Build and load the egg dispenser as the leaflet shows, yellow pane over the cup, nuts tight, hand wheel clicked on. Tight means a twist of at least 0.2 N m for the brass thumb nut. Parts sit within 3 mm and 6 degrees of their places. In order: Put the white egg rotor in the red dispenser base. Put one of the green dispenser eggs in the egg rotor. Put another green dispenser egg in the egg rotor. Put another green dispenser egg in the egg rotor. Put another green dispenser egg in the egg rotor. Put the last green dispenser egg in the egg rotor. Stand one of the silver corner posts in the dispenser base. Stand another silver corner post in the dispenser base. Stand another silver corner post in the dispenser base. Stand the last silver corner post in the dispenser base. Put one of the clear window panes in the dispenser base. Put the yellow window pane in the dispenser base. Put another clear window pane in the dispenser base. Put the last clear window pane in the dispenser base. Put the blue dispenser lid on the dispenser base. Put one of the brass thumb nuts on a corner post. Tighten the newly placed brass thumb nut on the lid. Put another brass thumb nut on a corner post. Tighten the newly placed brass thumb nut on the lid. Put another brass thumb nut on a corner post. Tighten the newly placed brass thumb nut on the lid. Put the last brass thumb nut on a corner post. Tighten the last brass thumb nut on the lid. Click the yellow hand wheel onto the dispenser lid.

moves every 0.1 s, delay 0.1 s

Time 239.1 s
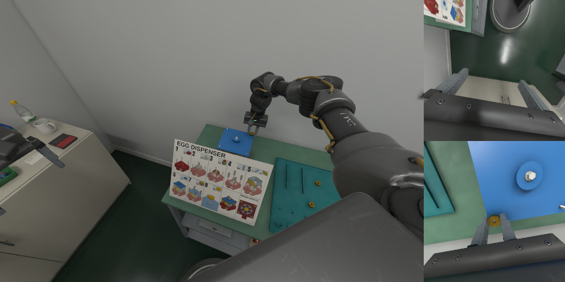C547 R558648402500600500406500533031e581559349 L401580291500600500461500408110e369495240

R500500499500455500500
R500500499500442500500
R500500499500439500500e499487501
R500500500500438500500
R500499500500438500500
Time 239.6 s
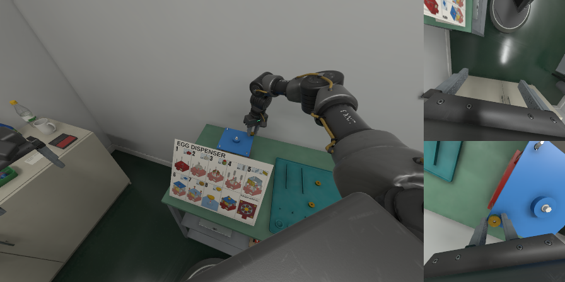C547 R558648402500600500406500465031e581556350 L401580291500600500461500408110e369495240

R500499500500438500500
R500500499500438500500
R500500500500438500500e498496502
R500500500500439500500
R500499500500439500500e500501501
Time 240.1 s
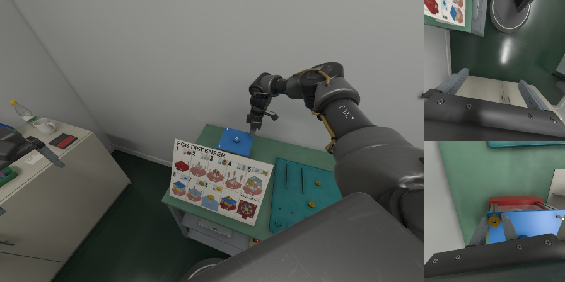C547 R558648402500600500494500400031e580552350 L401580291500600500461500408110e369495240

R500499500500439500500
R500500499500439500500e501502500
R500500500500438500500
R501500500500438500500e500501500
R500499500500438500500e500501500
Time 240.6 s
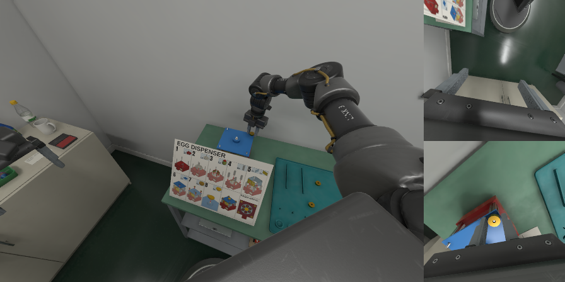C547 R558648402500600500583500444031e579551350 L401580291500600500461500408110e369495240

R500500500500439500500
R500500500500439500500e500500501
R500500500500438500500e501502500
R500500499500438501500
R500500499500438501500e502498499
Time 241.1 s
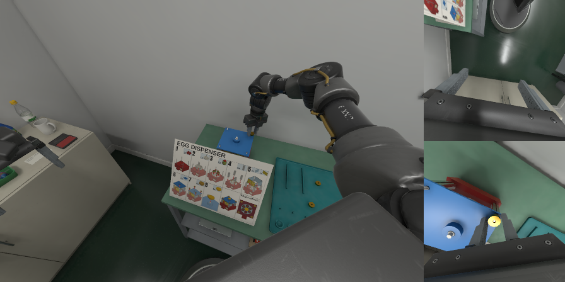C547 R558648402500600500594500534031e579552350 L401580291500600500461500408110e369495240

R500499500500438500500e500500500
R500500500500438500500e500504499
R500500500500438500500
R500500500500438500500e500498501
R500500500500442500486
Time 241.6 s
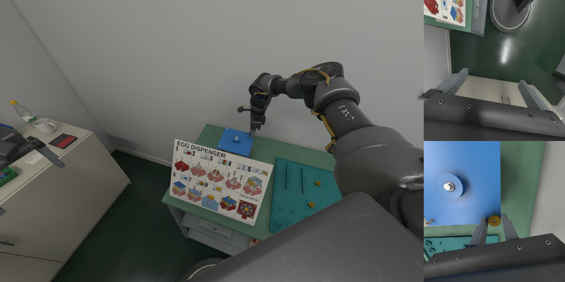C547 R558648402500600500507500600031e579551350 L401580291500600500461500408110e369495240

R500500500500462500500
R500499500500484500500
hold
hold
hold
hold
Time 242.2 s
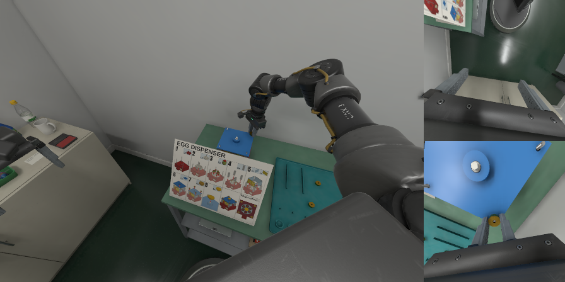C547 R558648402500600500464500593025e579550350 L401580291500600500461500408110e369495240

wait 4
R501498500500523500500
R500498500500546500500
R500499500500560500500
R500499500500562500500
R500499500500563500500
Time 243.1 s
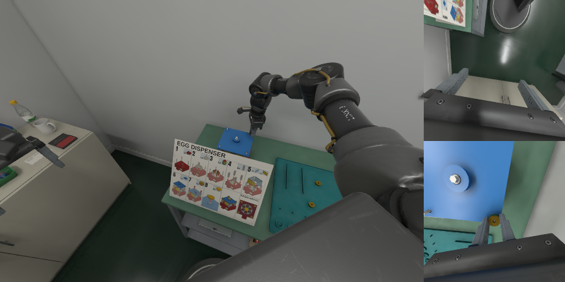C547 R558648402500600500511500599024e580552350 L401580291500600500461500408110e369495240

R500499500500562500500
R500499500500562500500
R500499500501562500500e503506500
R500499500501562500500
R500499501500562500500e499501500
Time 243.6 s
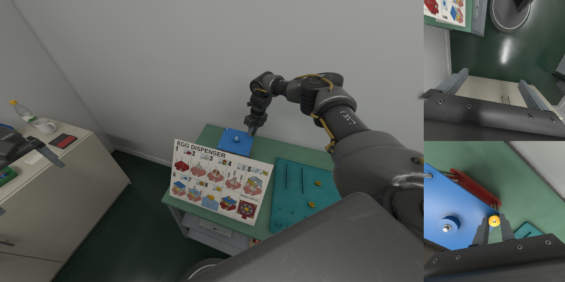C547 R558648402500600500592500540024e581558350 L401580291500600500461500408110e369495240

R500499501500562500500e499499499
R501499501500562500500
R501499501500562499500e499498499
R501499500500562499500e499495500
R501499500500562499500
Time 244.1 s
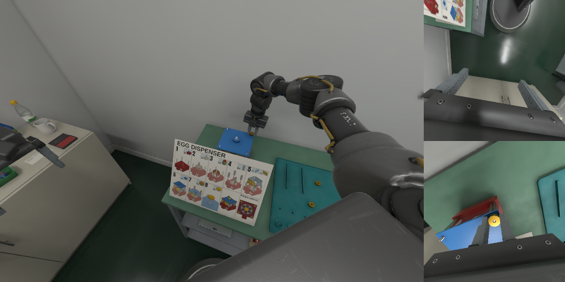C547 R558648402500600500586500449024e581559350 L401580291500600500461500408110e369495240

R501499500500562499500e499500500
R501499500500562500500e501499500
R501499500500562500500
R501499500500561499500e499500499
R501499500500562499500e498497500
